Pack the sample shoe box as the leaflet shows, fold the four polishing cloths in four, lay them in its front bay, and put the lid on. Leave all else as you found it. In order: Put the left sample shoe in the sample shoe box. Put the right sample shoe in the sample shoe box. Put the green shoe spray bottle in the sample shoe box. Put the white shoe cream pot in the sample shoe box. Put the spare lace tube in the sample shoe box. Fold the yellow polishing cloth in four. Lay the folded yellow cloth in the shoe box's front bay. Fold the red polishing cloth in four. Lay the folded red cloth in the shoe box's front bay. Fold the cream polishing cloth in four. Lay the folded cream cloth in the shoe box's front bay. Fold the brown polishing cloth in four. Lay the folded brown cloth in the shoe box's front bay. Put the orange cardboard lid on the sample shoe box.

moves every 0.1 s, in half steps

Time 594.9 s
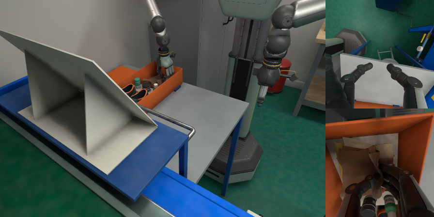C538 R493661530500600500581500442001t500492643i523506645m500511646r477506645e466545584 L591630429500600500454500411032t500526645i523397629m500476647r477397629e659532427

hold
hold
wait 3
Ri500499500
R499500502499500497500t500502499i500500501m500496499r500501500
Rt500497501i500503501m500499500r500504501
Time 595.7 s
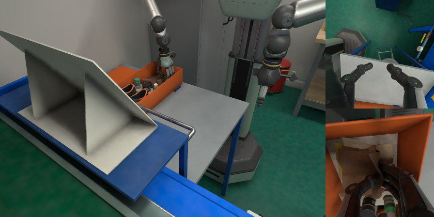C538 R494661529501600499582499442001t500492643i523507645m500511647r477506645e466545584 L591631429500600500454500411032t500526645i523397629m500476647r477397629e659532427

Rt500492502i500508501m500504500r500508501
R501498503498500499500t500495502i500505501m500501500r500505501
R501498503497500496500t500493501i500506500m500504500r500506500
Rt500497500i500502500m500501500r500502500
Rt500495500i500505500m500505500r500505500
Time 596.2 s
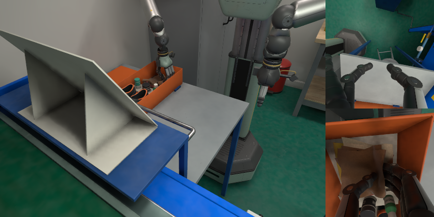C538 R493661530503600498581497442011t500485645i523514646m500514647r477514646e466545586 L591630429500600500454500411032t500526645i523397629m500476647r477397629e659532427

R502498501498500499500t500498500i500502500m500502500r500502500
R502498501497500496500t500495500i500504500m500505500r500504500
R502498501497500496500t500498500i500502500m500502500r500502500
R502496501497500494500t500495500i500505500m500505500r500505500
R502494501494500490500t500498500i500502500m500502500r500502500
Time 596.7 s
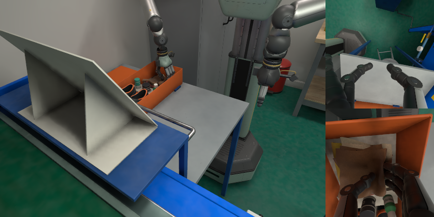C538 R493661529506600496581493442021t500480645i523518646m500518647r477518646e466545589 L591631429500600500454500411032t500526645i523397629m500476647r477397629e659532427

R502492501491500491500t500495500i500504500m500504500r500504500
R504488500491500491500t500498500i500502500m500502500r500502500
R504482500493500492500t500495500i500505500m500505500r500505500
R505476498495500493500t500493500i500507500m500507500r500507500
R505466498497500494500t500490500i500510500m500510500r500510500
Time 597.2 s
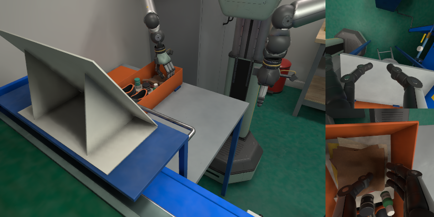C538 R494657529514598490580482443032t500475645i523524646m500524647r477524646e467544596 L591630429500600500454500411032t500526645i523397629m500476647r477397629e659532427

R504458500498500495500
R502458501502500501500
R501460503505500507500
R498460504506500510500
R495462504506500510500
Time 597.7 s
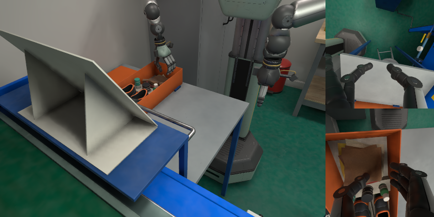C538 R494646529512599491581485443048t500467645i523532646m500532647r477532646e467540599 L591630429500600500454500411032t500526645i523397629m500476647r477397629e659532427

R493464505507500508500e496480487
R493468505505500507500e497480485 Le496496500
R495476504503500506500
R497484505504500505500
R498490504
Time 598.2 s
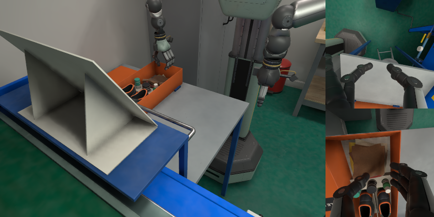C538 R492639530506600496581493442048t500467645i523532646m500532647r477532646e467536597 L591631429500600500454500411032t500526645i523397629m500476647r477397629e659531427

hold
hold
B500500499
B502499490
B505498475
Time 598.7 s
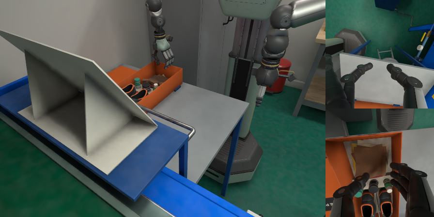C538 R491638532505600496580493440048t500467645i523532646m500532647r477532646e467536598 L588630429500600500452500412032t500526645i523397629m500476647r477397629e657531427

B508496458
B510494445
B511493438
B511494436
B511494440
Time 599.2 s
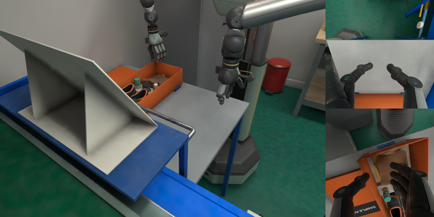C538 R480639557505600495565493424048t500467645i523532646m500532647r477532646e472536624 L553631435500600500434500425032t500526645i523397629m500476647r477397629e623531418

B509495449
B506496464
B503498481
hold
hold
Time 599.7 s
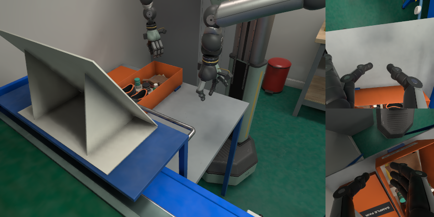C538 R478638568504600494558493419048t500467645i523532646m500532647r477532646e477536639 L539630440500600500427500431032t500526645i523397629m500476647r477397629e603531416

hold
hold
R499500502
hold
hold
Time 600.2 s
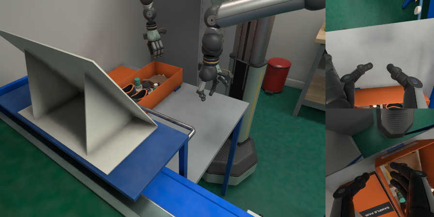C538 R478638568504600495558493419048t500467645i523532646m500532647r477532646e477536639 L539631439500600500427500431032t500526645i523397629m500476647r477397629e603531416

hold
hold
hold
R502496501e499506497 L502496501e500504500
Re502512501 Le500510500
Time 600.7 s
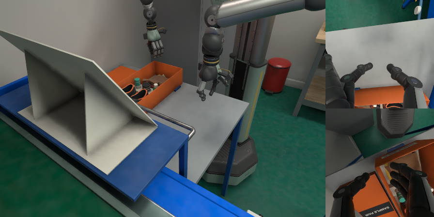C538 R478638568504600495558493419048t500467645i523532646m500532647r477532646e477536639 L539630439500600500427500431032t500526645i523397629m500476647r477397629e603532416

Re501518503 Le502514501
Re503520504 Le502516501
Re503524504 Le504520502
Re503524504 Le504520502
Re502524501 Le502518501
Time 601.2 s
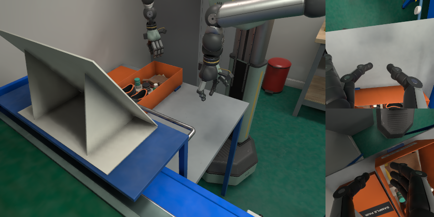C538 R478638568504600494558493419048t500467645i523532646m500532647r477532646e478542641 L539630439500600500427500431032t500526645i523397629m500476647r477397629e605536416

R502498501e500520500 L502498501e499516502
R504502500e499516497 L502502501e499514502
Re499510497 Le500512500
hold
R502498501
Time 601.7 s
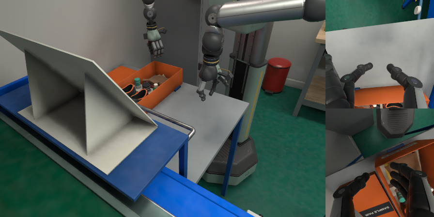C538 R478638568504600495558493419048t500467645i523532646m500532647r477532646e479546642 L539630439500600500427500431032t500526645i523397629m500476647r477397629e606539416

hold
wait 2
Lt500503501i500501501m500497501r500501501
Lt500515504i500508506m500485503r500508506
Lt500528505i500518513m500470504r500516512
Lt500540501i500524515m500458500r500521513
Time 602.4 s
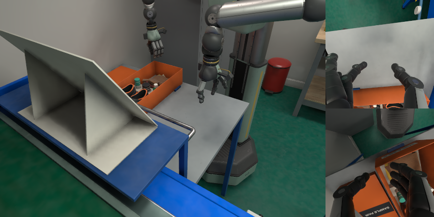C538 R478638568504600495558493419048t500467645i523532646m500532647r477532646e479546642 L539631439500600500427500431071t500543650i523409638m500455651r477408638e606539416

Lt500536497i500521512m500468497r500521511
Lm500479496
Lt500514496m500490497
hold
hold
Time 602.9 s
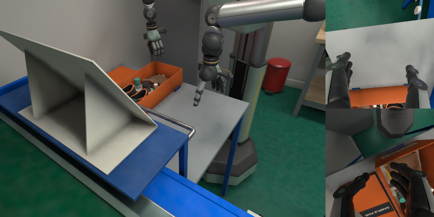C538 R478638568504600495558493419048t500467645i523532646m500532647r477532646e479546642 L539631440500600500427500431126t500574646i523425647m500426647r477425646e606539416

R496498500t500498500i500501500m500501500r500501500 L496498512502500501500e492490503
R486498497499498502500i500502500r500502500 L488496523503500504500e485476508
R478498495498496504500t500497500i500503500m500503500r500503500 L479496536503498506500e478468511
R469498495498496504500t500498500i500502500m500502500r500502500 L473494547505496507500e474476511
R463498492498494504500t500495500i500504500m500505500r500504500 L469494556507496508500e470492509
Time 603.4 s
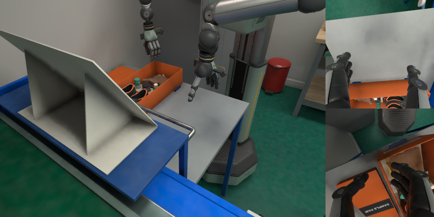C538 R472638567502600494560494421052t500464645i523534646m500534647r477534646e479546641 L534630448495600503429499430126t500576645i523426647m500426647r477426646e602534418

R460498490498494504500t500498500i500501500m500502500r500501500 L466494561507498508500e469502507
R459498488498494504500t500495500i500504500m500504500r500504500 L465496563508498511500e469504508
R457498487495494504500t500498500i500502500m500501500r500502500 L465496563508496511500
R456498486495494504500t500495500i500505500m500504500r500505500 L467494564509496509500
R454498485497496505500t500499500i500502500m500501500r500502500 L468494565509498509500
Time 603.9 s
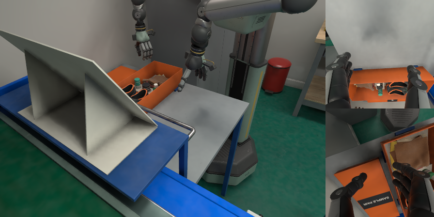C538 R460638563500600491565493424061t500460645i523539646m500538647r477539646e477545638 L523629466487599510431498428126t500576645i523426647m500426647r477426646e593535421

R455496483497496505500t500496500i500504500m500505500r500504500 L468496565508498511500
R454496480497494505500t500498500i500501500m500502500r500501500 L468498565508496511500
R455498479498494504500t500495500i500504500m500505500r500504500 L468496565508496511500
R454498480498494504500t500498500i500501500m500501500r500501500 L470498566509498509500
R454498480497494505500t500496500i500504500m500504500r500504500 L471498564509498509500e465506515
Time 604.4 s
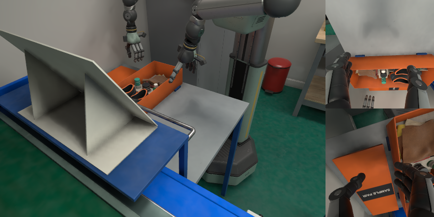C538 R446638558497599489569494428069t500456645i523542646m500542647r477542646e474545632 L514628484478596517433497426126t500576645i523426647m500426647r477426646e584538424

R452498479497494505500t500499500i500502500m500501500r500502500 L473498565508496511500
R449502476497492505500t500495500i500505500m500504500r500505500e486492461 L475498566508496511500
R447508472497492505500t500498500i500501500m500501500r500501500 L475498566510496512500
R440512469497492505500t500495500i500504500m500504500r500504500 L473498565511496513500
R440518469497492505500t500499500i500501500m500502500r500501500 L475500566511498513500
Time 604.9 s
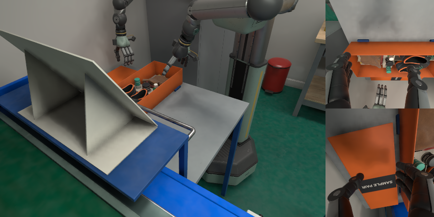C538 R430641550494599486575495434077t500452645i523546647m500546647r477546646e471544622 L505628502467591524436497423126t500576645i523426647m500426647r477426646e574541429

R438522468495492504500t500496500i500504500m500505500r500504500 L476500568511498513500
R441526467495490506500t500499500i500501500m500501500r500501500 L477498569510496512500e467518521
R445528467496490507500t500495500i500504500m500504500r500504500 L479498570510496512500e465518524
R451530468497492505500t500499500i500501500m500501500r500501500 L480498569511498513500e466520525
R458530469497492505500t500496500i500504500m500504500r500504500 L481500567511498513500e469524525
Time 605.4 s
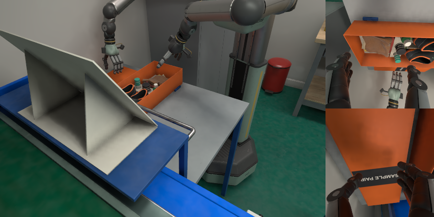C538 R414650541492598482580496441083t500449645i523549647m500550647r477549646e467549607 L498628522457585531439498421126t500576645i523426647m500426647r477426646e565546435

R466530471497494505500t500499500i500501500m500501500r500501500 L484500566510496512500e467526528
R472532472t500496500i500504500m500504500r500504500 L484498570511496510500
R477536475t500499500i500501500m500501500r500501500 L484498570509498509500
R483538480t500496500i500504500m500504500r500504500 L485498564509498509500
R487536482t500499500i500501500m500501500r500501500 L490498558508498506500
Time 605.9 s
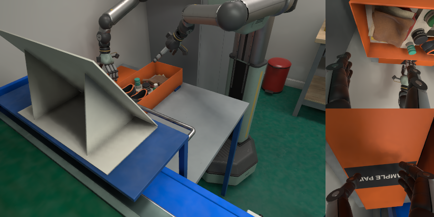C538 R406660535491598481582496442090t500446645i523553647m500553647r477553647e467556594 L492629540449578537441500419126t500576645i523426647m500426647r477426646e555553444

R491528486t500496500i500504500m500504500r500504500 L495498545506498505500
R496518491t500493500i500507500m500506500r500507500 L498498530504498505500
R502508496t500490500i500510500m500509500r500510500 L501498516
Rt500488500i500511500m500511500r500511500 L502498505
Rt500488500i500511500m500511500r500511500
